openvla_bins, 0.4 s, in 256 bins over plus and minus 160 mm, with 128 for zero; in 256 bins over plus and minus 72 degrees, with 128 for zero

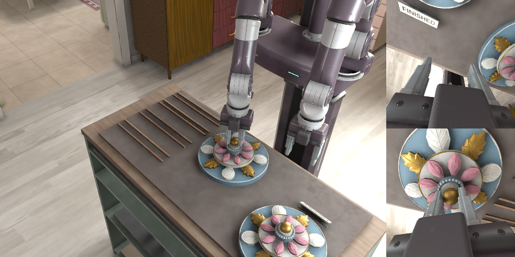R 137 37 1262, 1 74 67, -95 -21 24, 29. L 317 77 1127, 0 75 66, -84 -36 41, 67. Base. Camera 1834, 0 -75 -66

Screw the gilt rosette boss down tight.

128 128 128 128 188 182 63 128 128 128 128 128 128 181 128 128 128
